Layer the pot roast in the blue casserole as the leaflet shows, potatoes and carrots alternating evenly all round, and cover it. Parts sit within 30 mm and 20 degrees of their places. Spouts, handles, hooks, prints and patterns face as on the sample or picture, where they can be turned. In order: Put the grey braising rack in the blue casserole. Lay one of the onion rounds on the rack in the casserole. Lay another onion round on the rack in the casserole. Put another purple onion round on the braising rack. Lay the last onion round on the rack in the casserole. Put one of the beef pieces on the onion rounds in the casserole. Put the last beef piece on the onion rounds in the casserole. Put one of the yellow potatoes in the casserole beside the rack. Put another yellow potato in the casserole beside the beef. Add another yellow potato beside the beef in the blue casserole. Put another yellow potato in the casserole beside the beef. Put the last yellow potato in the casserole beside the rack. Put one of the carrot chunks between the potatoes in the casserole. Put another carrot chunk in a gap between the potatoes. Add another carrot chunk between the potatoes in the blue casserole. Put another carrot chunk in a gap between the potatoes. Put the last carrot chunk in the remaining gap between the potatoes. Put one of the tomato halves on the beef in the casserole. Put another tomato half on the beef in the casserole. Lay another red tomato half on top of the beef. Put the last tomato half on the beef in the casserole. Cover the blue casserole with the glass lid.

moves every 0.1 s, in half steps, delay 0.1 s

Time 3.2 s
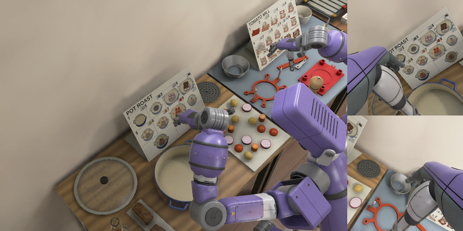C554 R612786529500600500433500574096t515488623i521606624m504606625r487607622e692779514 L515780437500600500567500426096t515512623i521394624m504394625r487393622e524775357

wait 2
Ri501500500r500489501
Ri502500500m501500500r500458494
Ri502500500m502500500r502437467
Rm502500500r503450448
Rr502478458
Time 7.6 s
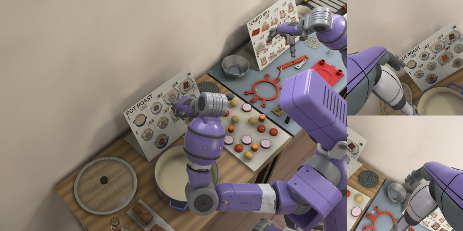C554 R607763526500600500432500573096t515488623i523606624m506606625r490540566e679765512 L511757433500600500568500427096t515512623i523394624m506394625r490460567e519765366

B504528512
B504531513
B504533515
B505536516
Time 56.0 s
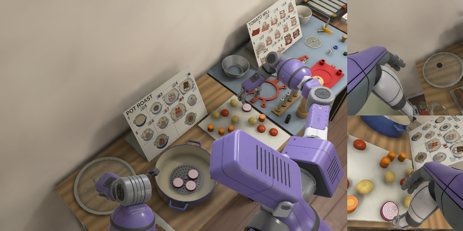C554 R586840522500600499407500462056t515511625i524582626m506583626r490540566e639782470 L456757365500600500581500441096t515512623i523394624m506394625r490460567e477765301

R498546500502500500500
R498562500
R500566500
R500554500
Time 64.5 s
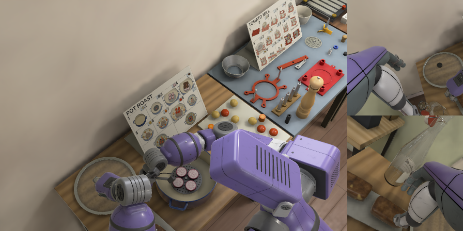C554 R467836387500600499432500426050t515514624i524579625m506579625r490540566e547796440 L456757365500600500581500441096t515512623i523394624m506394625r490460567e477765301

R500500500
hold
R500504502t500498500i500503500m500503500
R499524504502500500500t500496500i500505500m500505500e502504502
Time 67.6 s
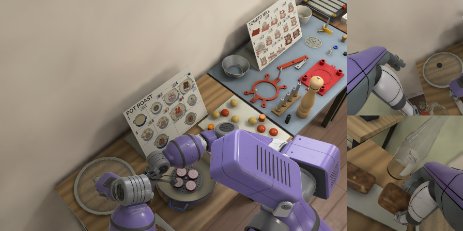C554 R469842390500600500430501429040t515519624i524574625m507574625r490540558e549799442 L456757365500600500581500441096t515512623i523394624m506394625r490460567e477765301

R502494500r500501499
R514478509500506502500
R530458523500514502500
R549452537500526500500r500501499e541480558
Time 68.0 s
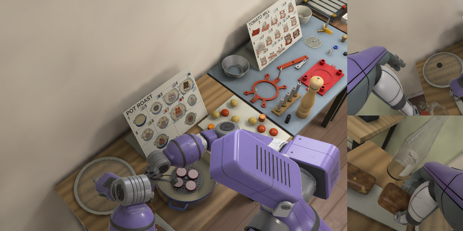C554 R470840391500600500429500430040t515519624i524574625m507574625r490542557e550799443 L456757365500600500581500441096t515512623i523394624m506394625r490460567e477765301

R564456547498534500500e557480568
R568470545498538500500
R566480545500538500500
R562492542500538498500
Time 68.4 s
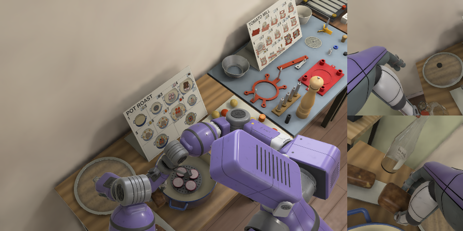C554 R482832400499600500414499448040t515519624i524574625m507574625r490543556e562795456 L456757365500600500581500441096t515512623i523394624m506394625r490460567e477765301

R560496544500538498500
R562500544498540498500
R560504544498540498500
R560508544500538498500
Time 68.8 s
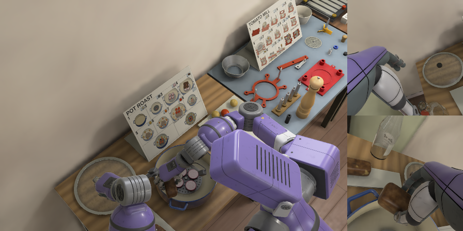C554 R496831409499600500403499475040t515519624i524574625m507574625r490543556e575797464 L456757365500600500581500441096t515512623i523394624m506394625r490460567e477765301

R566516545500538500500
R568530545500538500500e571510522
R567546547500536498500e574512516
R555564541500528498500e568522507
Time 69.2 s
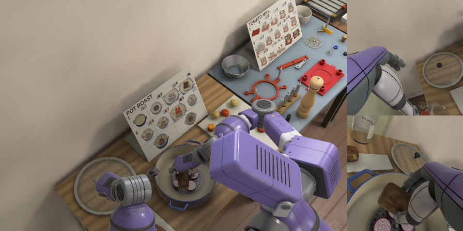C554 R509834419499600500400499503040t515519624i524574625m507574625r490543556e589799469 L456757365500600500581500441096t515512623i523394624m506394625r490460567e477765301

R537572527500516500500e554528497
R520560512500508498500e529524496
R507540506e513516495
R502518502e505506497
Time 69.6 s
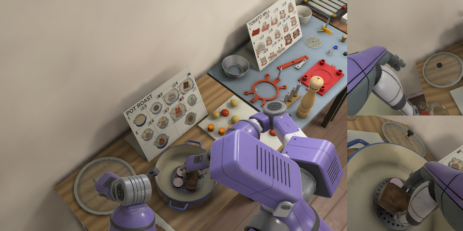C554 R518848425500600500402500518040t515519624i524574625m507574625r490543556e601804470 L456757365500600500581500441096t515512623i523394624m506394625r490460567e477765301

hold
R500500498
hold
Rt500509499i500495500m499496499
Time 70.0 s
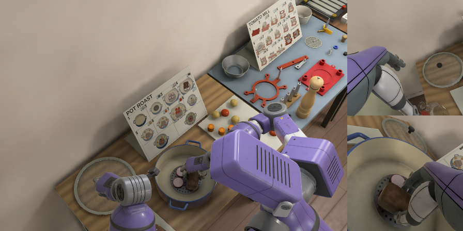C554 R519850425500600500402500518040t515519624i524574625m507574625r490543556e601805469 L456757365500600500581500441096t515512623i523394624m506394625r490460567e477765301

Rt500503500i500498500m500499500
R498498502t500499500i500501500m500501500
Rt500499500
R500494500t500499500i500502500m500502500
R499478496t500498500i500503500m500503500
R494460489500496500500t500495500i500506500m500506500r500499502
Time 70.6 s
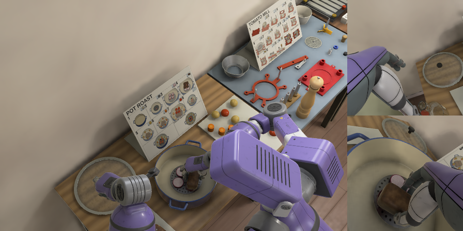C554 R518850425500600500402500518044t515516624i524576626m506575626r490543556e601804469 L456757365500600500581500441096t515512623i523394624m506394625r490460567e477765301

R482446468500486500500t500494500i500507500m500507500r500499505
R471442447500478500500r500499505
R462452430500470500500m500503500r500499506e424484490
R457468425500464500500r500499505e424486483
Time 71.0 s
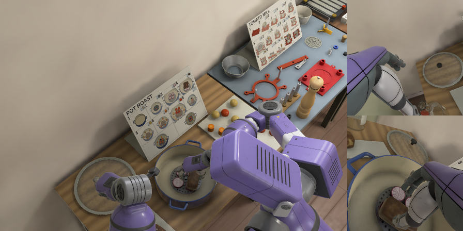C554 R515839419500600500400500509057t515511624i524583626m506583626r490542560e593802469 L456757365500600500581500441096t515512623i523394624m506394625r490460567e477765301

R458482428500464500500r500499504e431494479
R460488428500462500500e436496476
R464494431500462500500r500500501
R463496435500464502500r500500501
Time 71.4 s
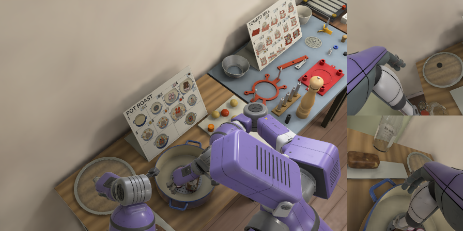C554 R506835403500600500402500482059t515510624i524584626m507584626r490540565e577800465 L456757365500600500581500441096t515512623i523394624m506394625r490460567e477765302

R463500435498464502500
R463500435498462500500
R460500430500462500500
R460502428500464502500
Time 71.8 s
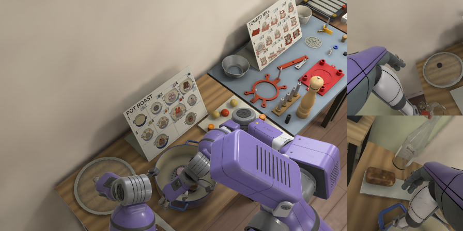C554 R498834389500600500410500456059t515510624i524584626m507584626r490540566e565799458 L456757365500600500581500441096t515512623i523394624m506394625r490460567e477765301

R459504426500464502500e443492451
R459506426500464500500e444490447
R463508435500472500500e452494449
R472510449500480502500
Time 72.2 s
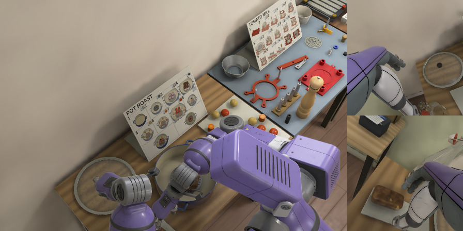C554 R489835373500600500426500433059t515510624i524584626m507584626r490540566e553798447 L456757365500600500581500441096t515512623i523394624m506394625r490460567e477765301

R485506474500490502500
R496502491
hold
hold
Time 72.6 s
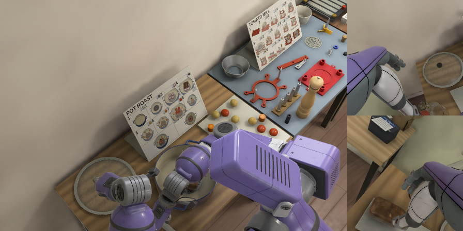C554 R485836366500600500432500426059t515510624i524584626m507584626r490540566e548798441 L456757365500600500581500441096t515512623i523394624m506394625r490460567e477765302

R500524502
R502550502
R502568502
R500568500
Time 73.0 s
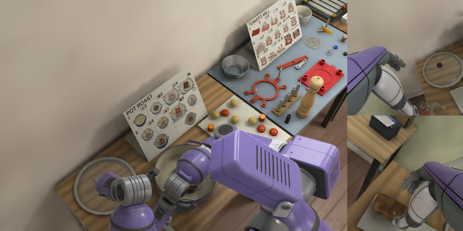C554 R486842366500600500432500427059t515510624i524584626m507584626r490540566e549801441 L456757365500600500581500441096t515512623i523394624m506394625r490460567e477765302

R500556500
R500538500
R500518500
hold
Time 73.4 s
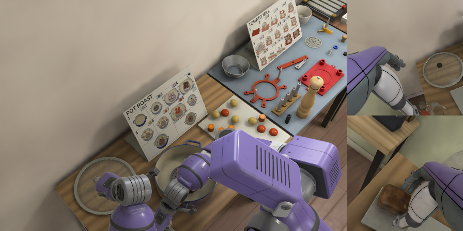C554 R485854366500600500432500427059t515510624i524584626m507584626r490540566e551807439 L456757365500600500581500441096t515512623i523394624m506394625r490460567e477765301

hold
R500500500t500505500i500495500m500495500
hold
Rt500505500i500495500m500495500
Rt500504500i500495500m500495500
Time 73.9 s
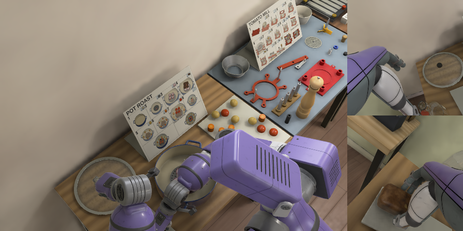C554 R486854366500600500432500427052t515513624i524580626m506580626r490540566e552807439 L456757365500600500581500441096t515512623i523394624m506394625r490460567e477765302

Rt500504500i500495500m500495500
Rt500504500i500494500m500494500
Rt500499500i500494500m500499500
Rt500502499i500498499m500498499
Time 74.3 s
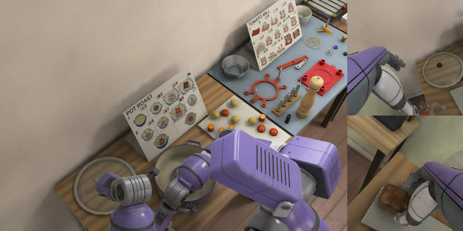C554 R486854366500600500432500427044t515516625i524575626m506575626r490540566e552807439 L456757365500600500581500441096t515512623i523394624m506394625r490460567e477765302

Rt501508499i499497499m500497499r500500499
Rt501514498i499496499m500495498r500500497
R502486502t501514498i499494499m500494498
R501462504498502498500t501514498i499493499m500493498r500500497
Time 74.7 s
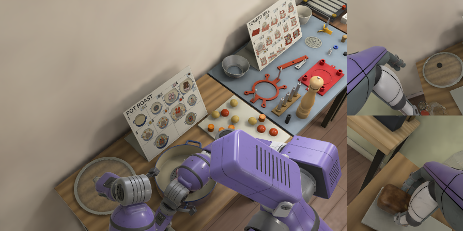C554 R486854366500600500432500427042t515517624i524573625m507574625r490540565e552807439 L456757365500600500581500441096t515512623i523394624m506394625r490460567e477765302

R500446508r500500497e493468513
R503446513500504500500
R503458513500506500500r500500497
hold
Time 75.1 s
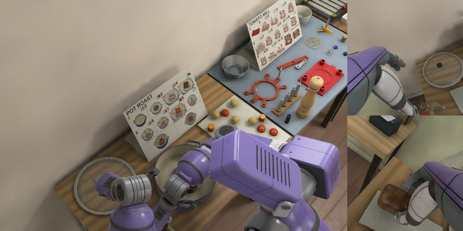C554 R486845368500600500431500428040t515518624i523573625m507574625r490540561e551802442 L456757365500600500581500441096t515512623i523394624m506394625r490460567e477765301

R500494502r500501497
hold
hold
R505478515502506500500t500513498m499494499r500501498
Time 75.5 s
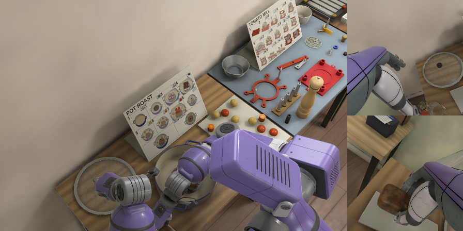C554 R486842369501600499430500429040t515518624i523573625m507574625r490541558e551801442 L456757365500600500581500441096t515512623i523394624m506394625r490460567e477765301

R509458535502514500500
R514452556502524502500
R518458569500532502500
R519470572500536500500
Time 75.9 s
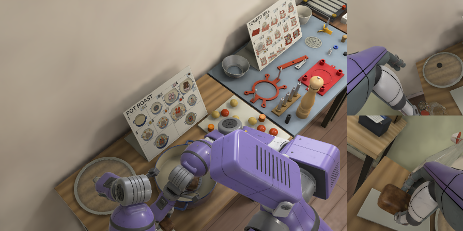C554 R487837374500600500425500434040t515518624i523573625m506574625r490542556e554798448 L456757365500600500581500441096t515512623i523394624m506394625r490460567e477765301

R518480569500538498500
R517486565500538498500e537490537
R517492565500536500500e536492532
R517496563500536500500e537498528
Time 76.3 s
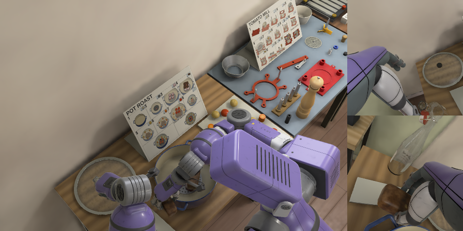C554 R491831389500600500410500457040t515518624i523573625m506574625r490542556e562796457 L456757365500600500581500441096t515512623i523394624m506394625r490460567e477765301

R517500563500538500500e536500524
R517502563500538500500
R517506565500536498500
R516512567500536498500
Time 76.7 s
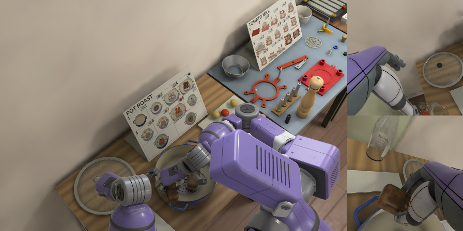C554 R495830403499600500401499484040t515518624i523573625m506574625r490542556e571796462 L456757365500600500581500441096t515512623i523394624m506394625r490460567e477765301

R518518569502536500500
R519532574502536500500
R520546576500534500500
R516560559500526500500e543520507
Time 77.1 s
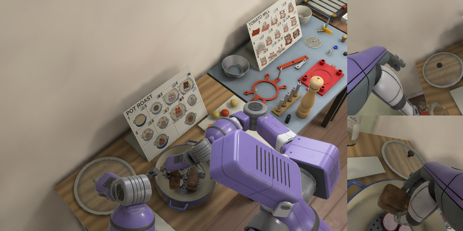C554 R499834418500600500401500511040t515518624i523573625m506574625r490542556e580799466 L456757365500600500581500441096t515512623i523394624m506394625r490460567e477765301

R510568539500516500500e531522501
R506556520500508500500
R503536507
R500516502
